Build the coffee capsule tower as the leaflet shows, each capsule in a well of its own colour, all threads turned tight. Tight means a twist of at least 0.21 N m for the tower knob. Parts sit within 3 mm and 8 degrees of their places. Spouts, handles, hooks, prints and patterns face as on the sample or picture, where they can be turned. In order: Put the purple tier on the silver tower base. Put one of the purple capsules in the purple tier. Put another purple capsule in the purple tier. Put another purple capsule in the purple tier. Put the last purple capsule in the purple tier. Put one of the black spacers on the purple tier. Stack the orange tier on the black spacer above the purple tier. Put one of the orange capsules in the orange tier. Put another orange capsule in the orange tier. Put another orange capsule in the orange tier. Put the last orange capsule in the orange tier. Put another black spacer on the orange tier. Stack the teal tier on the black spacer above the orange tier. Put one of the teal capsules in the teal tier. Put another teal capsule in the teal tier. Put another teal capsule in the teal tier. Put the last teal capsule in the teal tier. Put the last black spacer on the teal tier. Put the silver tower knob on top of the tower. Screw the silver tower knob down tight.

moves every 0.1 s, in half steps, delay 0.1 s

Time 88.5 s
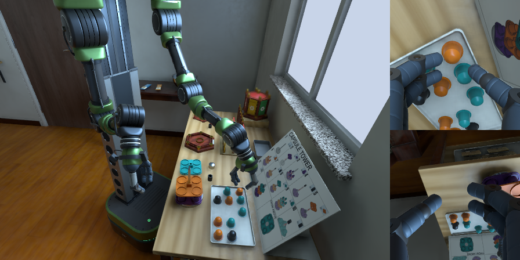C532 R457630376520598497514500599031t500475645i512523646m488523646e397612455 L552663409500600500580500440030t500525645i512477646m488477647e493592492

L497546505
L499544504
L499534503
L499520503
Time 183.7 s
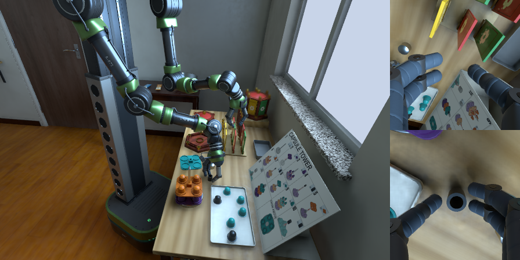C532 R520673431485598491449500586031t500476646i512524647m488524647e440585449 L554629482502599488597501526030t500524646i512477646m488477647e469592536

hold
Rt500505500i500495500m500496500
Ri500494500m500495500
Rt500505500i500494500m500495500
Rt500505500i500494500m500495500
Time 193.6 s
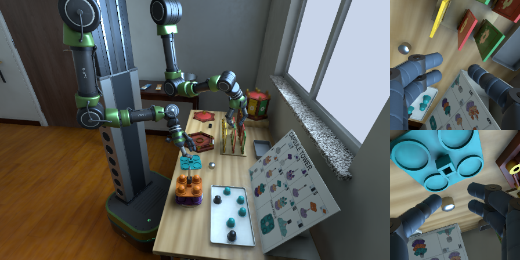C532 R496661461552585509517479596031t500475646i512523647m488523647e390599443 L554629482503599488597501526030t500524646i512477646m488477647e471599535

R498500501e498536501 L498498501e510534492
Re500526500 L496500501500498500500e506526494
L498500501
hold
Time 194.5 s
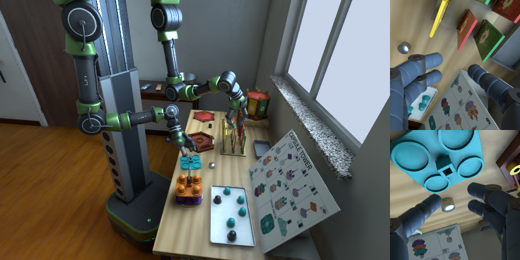C532 R496662461552585509517479596031t500475646i512523647m488523647e389606443 L554629482503599488596501527030t500524646i512477646m488477647e473606533

R496554501
R496552501
R496542501
R496526501
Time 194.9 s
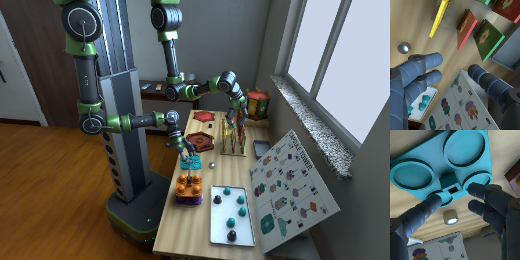C532 R496671462552585509517479596031t500475646i512523647m488523647e390606443 L554629482503599488596501527030t500524646i512477646m488477647e473606533

hold
R498504501
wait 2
Rt500505500i500495500m500494500
hold
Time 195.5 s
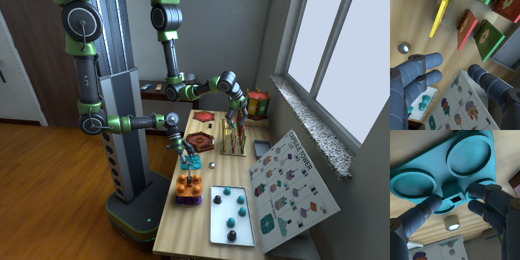C532 R496673462552585509517480596031t500476646i512523647m488523647e390606443 L554629482503599488596501527030t500524646i512477646m488477647e473606533

Rt500505500i500495500m500494500
Rt500505500i500495500m500494500
Rt500505500i500495500m500494500
Rt500505500i500495500m500494500
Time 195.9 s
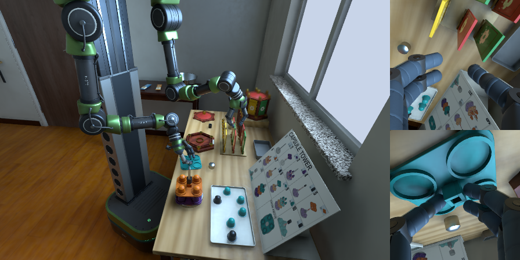C532 R496673462552585509517479596019t500481646i512518647m488516647e390606443 L554629482503599488596501527030t500524646i512477646m488477647e473606533

Rt500500499i500500499m500494500
Ri500500499m500493499
Rt500500499m500493499
Rt500503499i500498500m500498499
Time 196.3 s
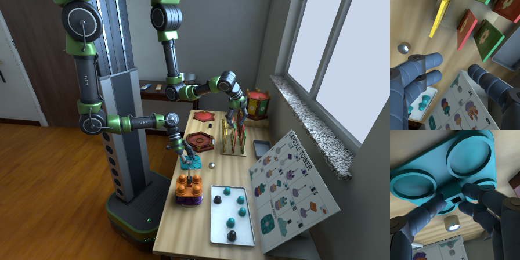C532 R496673462552585509517479596014t500482645i512517647m488510647e390606443 L554629482503599488596501527030t500524646i512477646m488477647e473606533

Rt500507498i500495499m500497498
Rt500509497i500493498m500495497
R498492501t500509497i500493498m500494497
R500480500t500505499i500494499m500497499
R499460492i500494498
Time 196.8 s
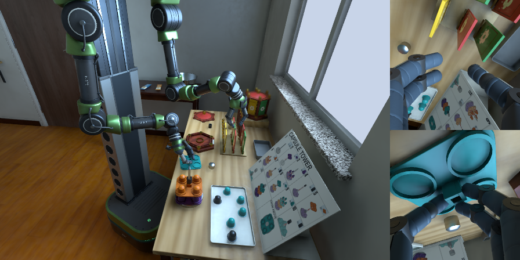C532 R496673462552585509517479596010t500485645i512516647m488506646e390606443 L554629482503599488596501527030t500524646i512477646m488477647e473606533

R499434479500502500500m500499500
R497412459t500505498
R496400438500506500500t500506497i500493497m500498499
R497396421500508500500t500507497i500492497
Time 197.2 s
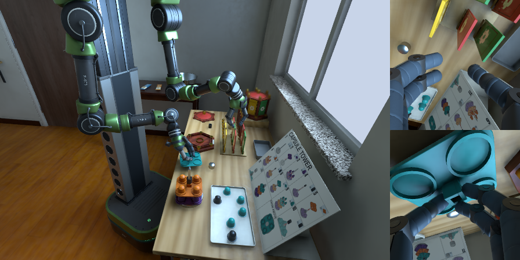C532 R496664459552585509518479596010t500484645i512516647m488507646e388606443 L555629482503599488596501527030t500524646i512477646m488477647e473606533

R497392413500508500500t500507497m500497498
R496392411500508500500i500491497
R495392409498508501500m500497499
R497396408498508501500t500507498
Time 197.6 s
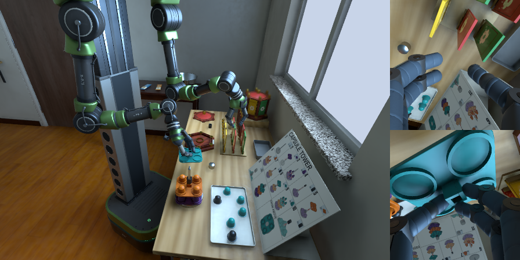C532 R496647445552585507521479595009t500485644i512516647m488506645e385606446 L554629482503599488596501527030t500524646i512477646m488477647e473606533

R498398404497508499500
R500408397497508499500
R500422386499508498500
R499446382500508500500
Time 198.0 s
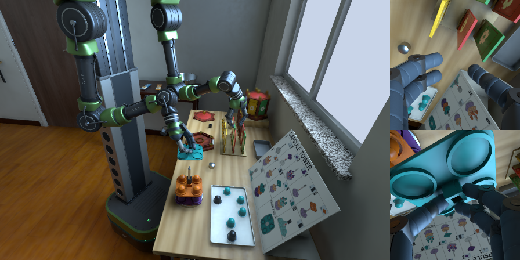C532 R496630429553585504525479594010t500485645i512516647m488506646e389606449 L554629482503599488596501527030t500524646i512477646m488477647e473606533

R499472382500508500500
R497496400
R498512429
R497516459
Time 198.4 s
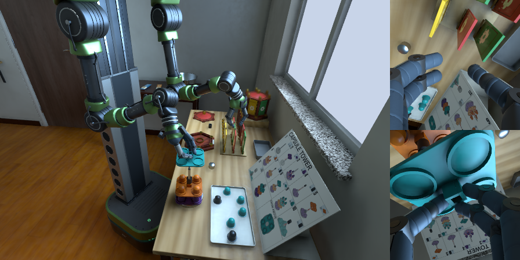C532 R496624410553585503529479593010t500485645i512516647m488506646e396607450 L555629482503599488596501527030t500524646i512477646m488477647e473606533

hold
hold
Rm500498499
hold
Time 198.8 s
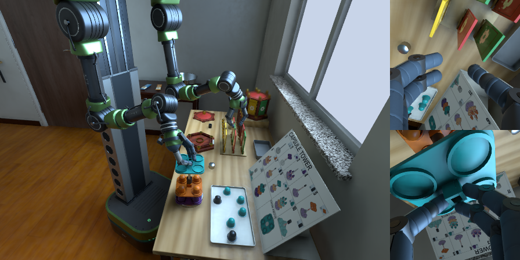C532 R496626405553585502530479593010t500485645i512516647m488506646e397607451 L554629482503599488596501527030t500524646i512477646m488477647e473606533

R499498503500502500500
hold
R498498501
R498500501
R498508501502500499500
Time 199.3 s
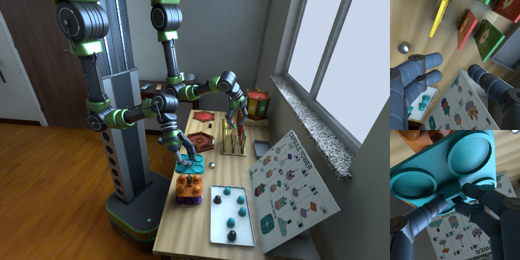C532 R496626405553585502530479593010t500485645i512516647m488506646e397607450 L554629482503599488596501527030t500524646i512477646m488477647e473606533

R499516503504500499500i500490496m500499500
R499524503
R499528503
R498530501
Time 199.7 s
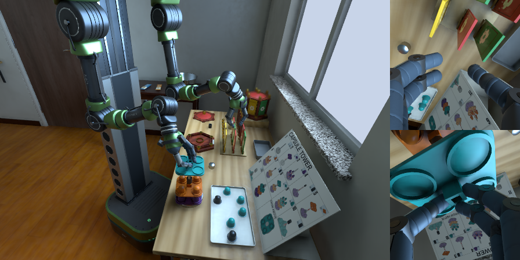C532 R496629405553585503530477593010t500485645i512516646m488507646e397607451 L554629482503599488596501527030t500524646i512477646m488477647e473606533

R498530501
R498534501
R498536501
R498536501
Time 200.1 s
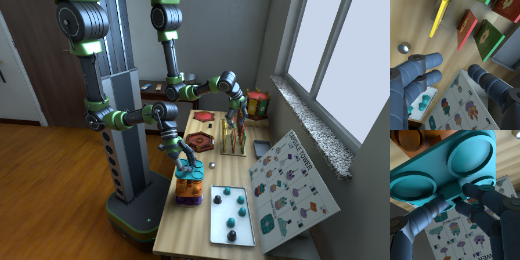C532 R496634405553585503530477593010t500485645i512516646m488507646e395607451 L554629482503599488596501527030t500524646i512477646m488477647e473606533

R499534503
R499524503
hold
hold
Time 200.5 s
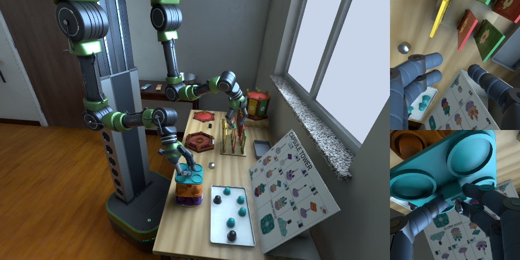C532 R495640405553585503530477593009t500485645i512516646m488506646e393607452 L554629482503599488596501527030t500524646i512477646m488477647e473606533

hold
hold
R501504502
R500510500499502498500
R500518500499504498500
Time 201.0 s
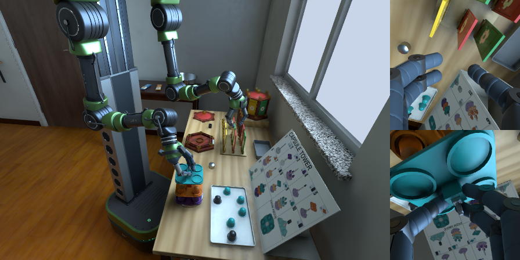C532 R495640405553585503530477593009t500485645i512516646m488506646e393607452 L554629482503599488596501527030t500524646i512477646m488477647e473606533

R501522502
R501520502
R501518502
hold
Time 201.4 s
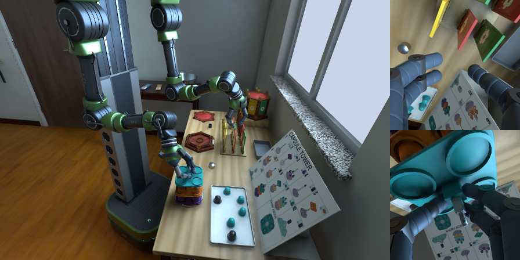C532 R495643405554584502532477592009t500485645i512516646m488506646e392607453 L554629482503599488596501527030t500524646i512477646m488477647e473606533

hold
hold
hold
Rt500505498i500492497
Rt500502499i500497499m500499500
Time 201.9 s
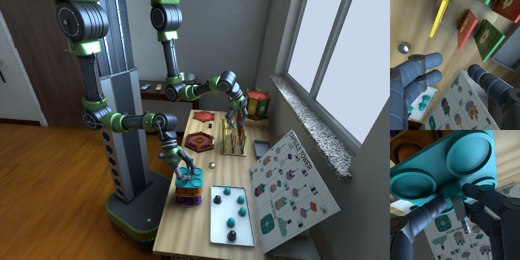C532 R495645405554584502532477592009t500485645i512516646m488506646e392607453 L554629482503599488596501527030t500524646i512477646m488477647e473606533

Rt500499500i500501500m500501500
Rt500498500i500502500m500503500
Rt500497500i500503500m500504500
Rt500496500i500504500m500505500
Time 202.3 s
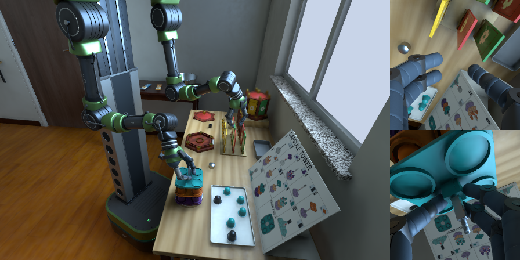C532 R496645405554584502532477592013t500483645i512518646m488508646e392607453 L554629482503599488596501527030t500524646i512477646m488477647e473606533

Rt500493500i500508500m500514500
Rt500495500i500505500
Ri500502500
Rm500505500
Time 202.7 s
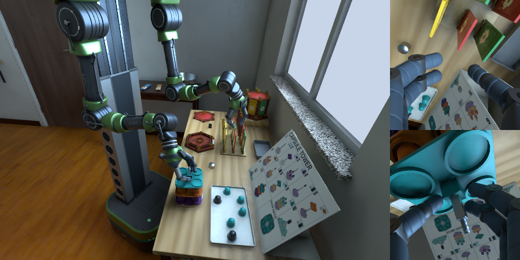C532 R496645405554584502532477592028t500477645i512524646m488520646e392607453 L554629482503599488596501527030t500524646i512477646m488477647e473606533

R500498500
R500486500t500499501m500501501
R502474499
R521468499500494506500
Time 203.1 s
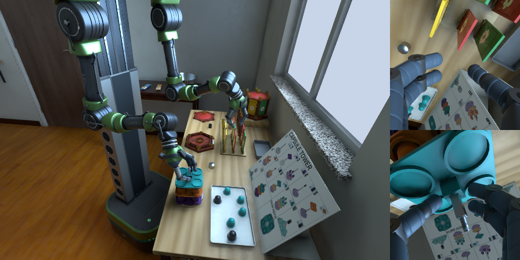C532 R496644405554584502532477592031t500476645i512524646m488523647e392607453 L554629482503599488596501527030t500524646i512477646m488477647e473606533

R546472500499486515500
R575486498497478524500
R596506498497472530500
R608528502495472537500
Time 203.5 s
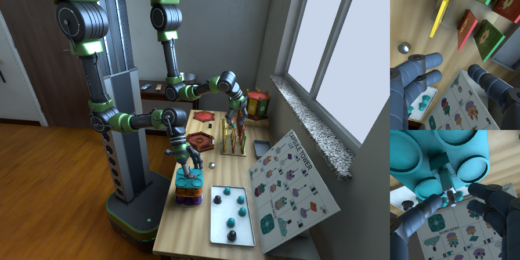C532 R504641405546589506526481595031t500475646i512524646m488523647e401607449 L554629482503599488596501527030t500524646i512477646m488477647e473606533

R613546509493476542500
R613560518489480544500
R613566524487484544500
R608568528487486542500
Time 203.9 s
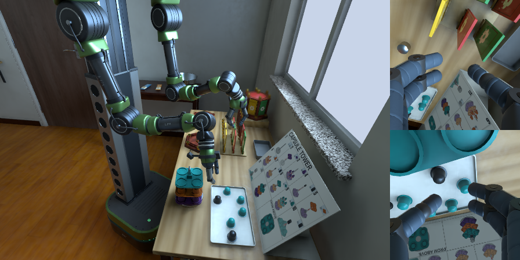C532 R522649406523597507516490598031t500475646i512524646m488523647e426604442 L555629482503599488596501527030t500524646i512477646m488477647e473606533

R595566528488490540500
R568556520490494528500
R538544513495496516500
R513528506
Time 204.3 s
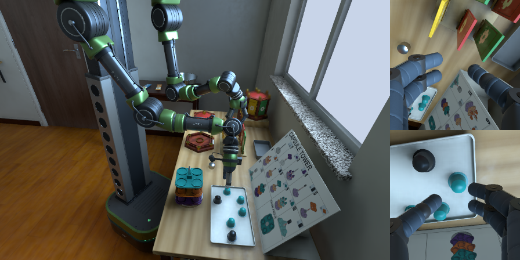C532 R537660410502600501512499599031t500475646i512524646m488523647e451593440 L555629482503599488596501527030t500524646i512477646m488477647e473606533

hold
R498504501
hold
hold
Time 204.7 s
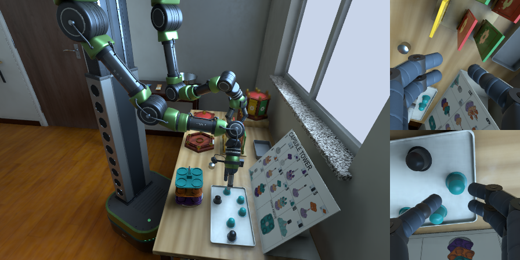C532 R538662410500600501511499599031t500475646i512524646m488523647e455591440 L554629482503599488596501527030t500524646i512477646m488477647e473606533

hold
R496508501498500501500
R496520501
R496536501
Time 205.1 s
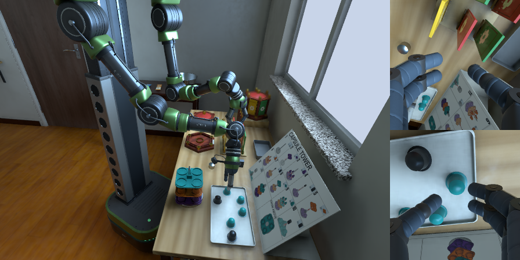C532 R538663410500600500512500599031t500475646i512524646m488523647e456591440 L555629482503599488596501527030t500524646i512477646m488477647e473606533

R496544501
R496544499
R498534501
R498520501
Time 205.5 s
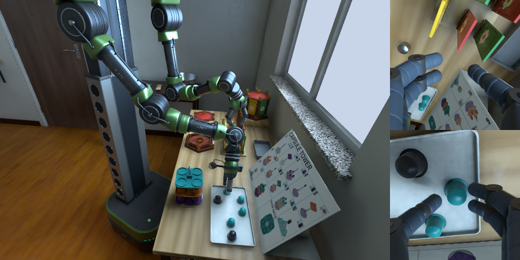C532 R537670410499600500511500599031t500475646i512524646m488523647e457589440 L555629482503599488596501527030t500524646i512477646m488477647e473606533

hold
hold
hold
Rt500505499i500496500m500495499
Rt500506499m500494499
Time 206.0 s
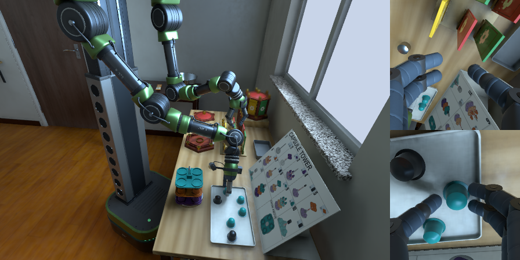C532 R537672411500600500511500599031t500475646i512524646m488523647e458589440 L554629482503599488596501527030t500524646i512477646m488477647e473606533

Rt500506500i500496501m500494500
R497498499t500505500i500496500m500496500
Rt500499500i500495500m500501500
Rt500499500i500494500m500501500
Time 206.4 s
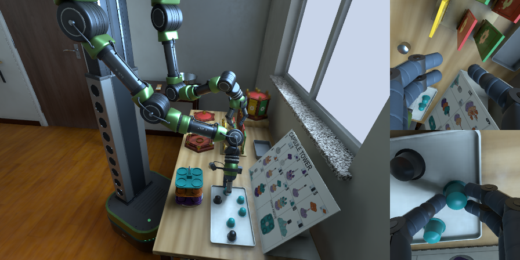C532 R538672410500600500511500599020t500481646i512519647m488518647e458589440 L555629482503599488596501527030t500524646i512477646m488477647e473606533

Ri500495500
Rt500503499i500499499m500498499
R498496501t500505498m500497499
R498488501
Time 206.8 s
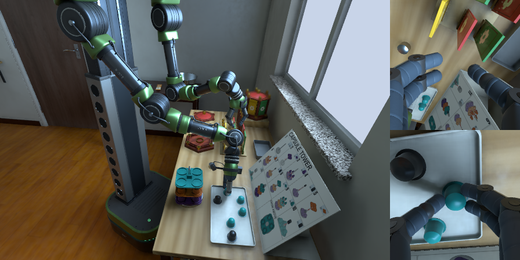C532 R537672410500600500511500599020t500480645i512516647m488518646e458589440 L555629482503599488596501527030t500524646i512477646m488477647e473606533

R496472499t500504499i500499499
R486448496500502500500t500503500
R473426490500504500500i500498500
R453408480500508500500m500496499
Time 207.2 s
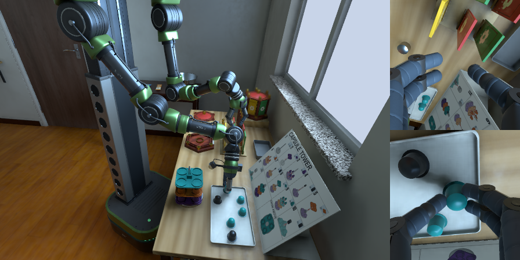C532 R537667410500600500512500599019t500482645i512516646m488519646e456590440 L555629482503599488596501527030t500524646i512477646m488477647e473606533

R434400471500510500500
R420398467500512500500t500504499i500497499
R413398465500514500500t500505498m500495499
R407404465501514502500i500497499
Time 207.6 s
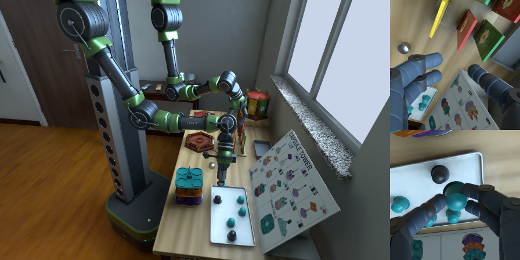C532 R527651405500600500518500598018t500482645i512516646m488518646e446596440 L554629482503599488596501527030t500524646i512477646m488477647e473606533

R400412464501514502500
R398430466501512502500t500504499
R401448469501510502500
R424474479501508502500
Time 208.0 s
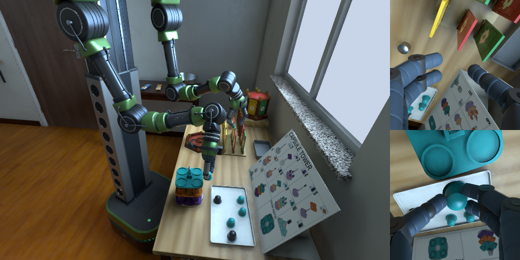C532 R511637400500600500525500597018t500482645i512516646m488518647e435601439 L554629482503599488596501527030t500524646i512477646m488477647e473606533

R447494486
hold
R489504497500502500500
hold
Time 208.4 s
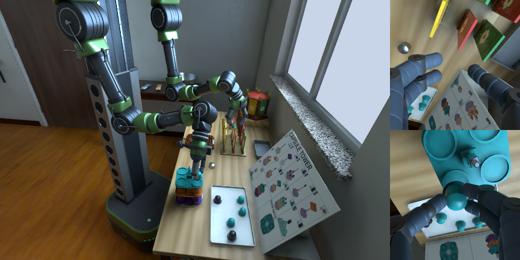C532 R503636397500600500528500596018t500482645i512516646m488518647e429603440 L554629482503599488596501527030t500524646i512477646m488477647e473606533

hold
hold
R496506501
R495516504
R495530504
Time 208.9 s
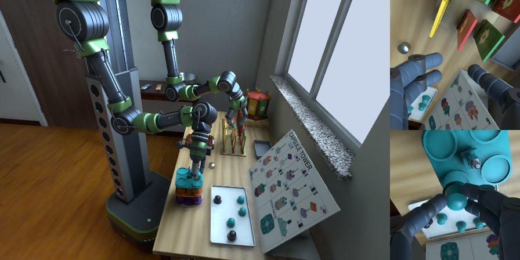C532 R502637397500600500528500596018t500482645i512516646m488518647e428603440 L554629482503599488596501527030t500524646i512477646m488477647e473606533

R496538506
R497536503
R497528503
R498516501
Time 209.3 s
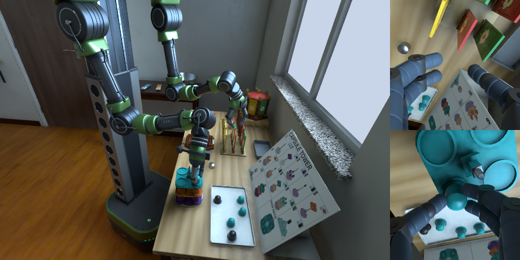C532 R502642398500600500528500596018t500482645i512516646m488518647e426604441 L554629482503599488596501527030t500524646i512477646m488477647e473606533

hold
hold
hold
Rt500503499m500496499
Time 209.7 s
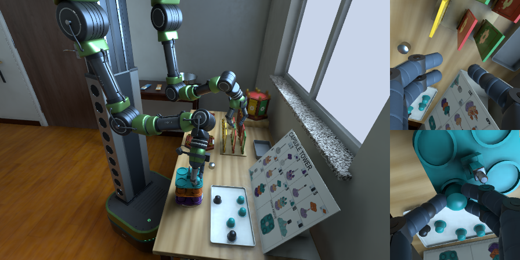C532 R502644398500600500528500596018t500482645i512516646m488518647e426604441 L554629482503599488596501527030t500524646i512477646m488477647e473606533

Rt500501500i500499500m500499500
Rt500499500i500501500m500501500
Rt500498500i500502500m500502500
Rt500497500i500504500m500504500
Rt500496500i500505500m500505500
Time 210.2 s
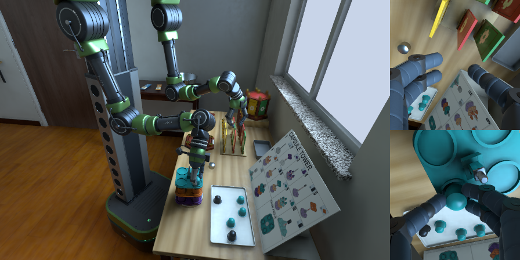C532 R502644398500600500528500596021t500481646i512517646m488519647e426604441 L554629482503599488596501527030t500524646i512477646m488477647e473606533

Rt500496500i500505500m500503500
hold
Ri500502500
hold
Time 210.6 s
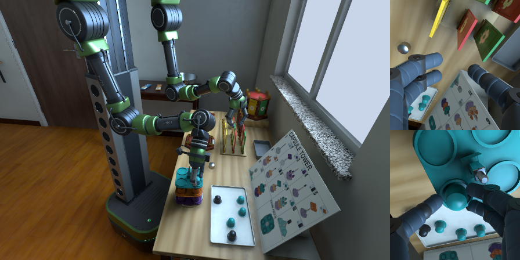C532 R502644398500600500528500596030t500476646i512522647m488523647e426604441 L554629482503599488596501527030t500524646i512477646m488477647e473606533

R498496501i500501500
R498486501
R500474500
R507458502500496500500
R520452502499490498500
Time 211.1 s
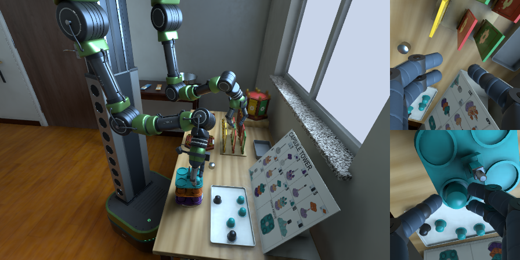C532 R502642398500600500528500596030t500476646i512523647m488523647e426604441 L554629482503599488596501527030t500524646i512477646m488477647e473606533

R545470502499478496500
R570498502499468496500
R587526501500460494500
R595538500499456492500
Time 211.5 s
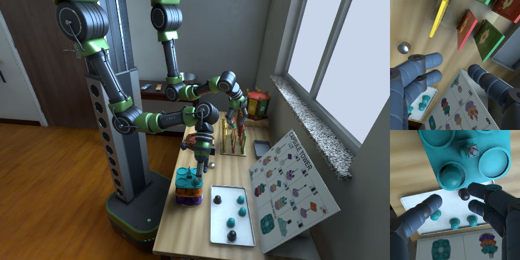C532 R508638398501600500518500598031t500476646i512523647m488523647e430603440 L554629482503599488596501527030t500524646i512477646m488477647e473606533

R597544500499454492500
R597546500499452492500
R597548500501452491500
R595552500501452491500
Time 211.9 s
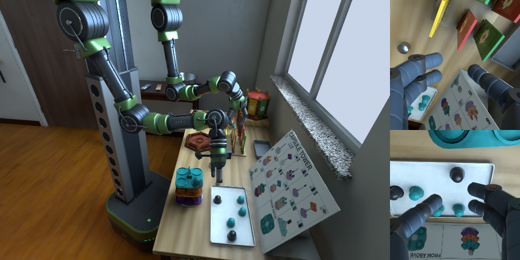C532 R524644398504600501493500600031t500476646i512523647m488523647e438600438 L555629482503599488596501527030t500524646i512477646m488477647e473606533

R594552498501454491500
R594552498501454491500
R588552498503456491500
R578550500503460491500
